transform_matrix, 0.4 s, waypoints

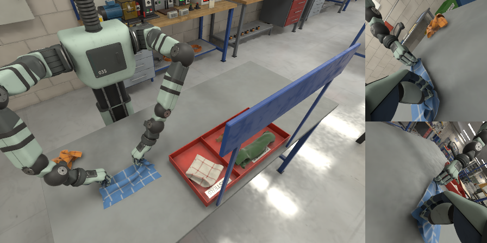R 430 -237 33, 0 0 -100, 7 100 0, 0, tips 13 41 103, 18 54 105, 3 53 106, -11 49 103. L 424 -55 34, 0 -1 -100, -9 100 -1, 0, tips 13 -39 104, 17 -52 105, 3 -51 105, -11 -45 103. Base. Camera 922 -155 770, -58 39 -72, 57 82 -1
right matrix: -0.997 0.075 -0.001 0.430 0.075 0.997 -0.003 -0.237 0.001 -0.003 -1.000 0.033; gripper: 0.000; thumb: 0.013 0.041 0.103; index: 0.018 0.054 0.105; middle: 0.003 0.053 0.106; ring: -0.011 0.049 0.103
left matrix: -0.996 -0.090 0.001 0.424 -0.090 0.996 -0.007 -0.055 -0.001 -0.007 -1.000 0.034; gripper: 0.000; thumb: 0.013 -0.039 0.104; index: 0.017 -0.052 0.105; middle: 0.003 -0.051 0.105; ring: -0.011 -0.045 0.103
base: 0.000 0.000 0.000

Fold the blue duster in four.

right matrix: -0.998 0.067 0.001 0.407 0.067 0.998 -0.009 -0.236 -0.002 -0.008 -1.000 0.028; thumb: 0.016 0.064 0.089; index: 0.017 0.041 0.100; middle: 0.004 0.043 0.102; ring: -0.011 0.048 0.103
left matrix: -0.997 -0.083 -0.002 0.402 -0.083 0.997 -0.006 -0.053 0.003 -0.006 -1.000 0.030; thumb: 0.017 -0.063 0.089; index: 0.017 -0.036 0.099; middle: 0.004 -0.041 0.101; ring: -0.011 -0.045 0.102
